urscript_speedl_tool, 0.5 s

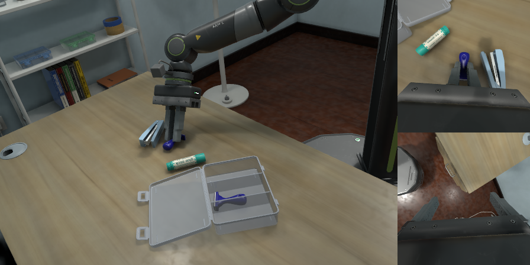R -138 212 1148, -16 94 -31, -94 -25 -25, 110. L -131 496 720, -21 81 -55, -85 12 51, 14. Camera 515, -8 56 82, 99 14 0

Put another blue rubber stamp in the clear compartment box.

speedl(in_tool([0.000, 0.001, 0.001, 0.00, 0.00, 0.00]), a=5) # right
rq_move(0) # right
speedl(in_tool([0.065, -0.063, -0.059, -0.10, 0.01, 0.14]), a=5) # left
rq_move(228) # left
